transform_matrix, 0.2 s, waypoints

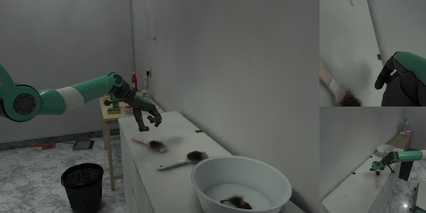R 708 359 92, 28 -43 -86, 82 57 -1, 26, tips 24 26 133, 25 91 135, 9 54 93. Camera 466 -586 477, 27 92 -28, 96 -29 -3
matrix: -0.493 0.823 0.281 0.708 0.704 0.567 -0.428 0.359 -0.512 -0.013 -0.859 0.092; gripper: 0.026; thumb: 0.024 0.026 0.133; index: 0.025 0.091 0.135; middle: 0.009 0.054 0.093

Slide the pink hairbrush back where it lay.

matrix: -0.433 0.861 0.267 0.698 0.730 0.509 -0.457 0.380 -0.530 -0.003 -0.848 0.098; gripper: 0.027; thumb: 0.024 0.025 0.133; index: 0.024 0.091 0.135
